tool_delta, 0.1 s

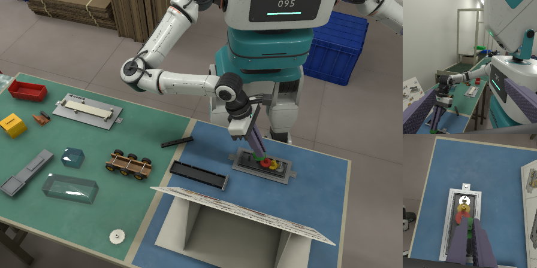R 187 884 615, 43 89 -17, -37 -1 -93, 9. L 500 500 783, -100 9 3, 1 -20 98, 128. Camera 982, 0 79 61, 100 -1 0

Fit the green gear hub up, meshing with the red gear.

R474492491503500496491 L500500500
